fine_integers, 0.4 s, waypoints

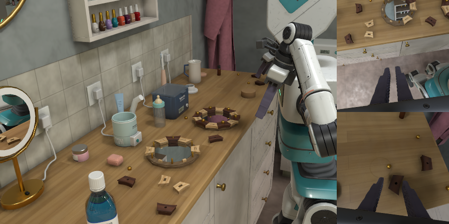R 195 -741 75, 38 -36 -85, -57 -82 9, 46. L 227 298 270, 31 -9 -94, -28 -96 0, 14. Base. Camera 276 1338 715, 21 -90 -39, -98 -21 -5
19498,-74085,7451,26890,-8143,7122,4644,22703,29840,26980,30212,-4394,5099,1384,0,0,0

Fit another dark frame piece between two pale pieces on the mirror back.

19639,-76385,5950,26054,-10981,7477,4644,22712,29871,26978,30213,-4390,5099,1384,-2,-1,-1
